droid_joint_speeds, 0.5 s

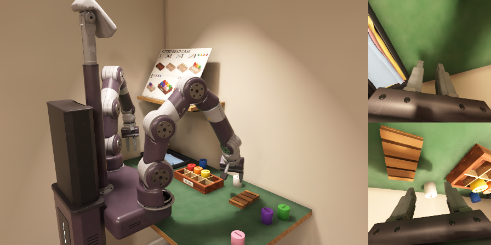R joints 16 7 26 117 72 24 -113, 448 -208 93, 44 28 -85, -53 85 1, 60. L joints 44 9 12 122 4 37 13, 287 393 102, 3 -3 -100, -86 51 -4, 27. Torso joints 565. Base. Camera -412 -913 613, 62 75 -24, 77 -64 0

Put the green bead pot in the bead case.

[0.58, 0.24, -0.11, -0.26, -0.34, 0.20, 0.12, 0.36, 0.00, 0.00, 0.00, 0.00, 0.00, 0.00, 0.00, 0.71, 0.000, 0.000, 0.000, 0.000]
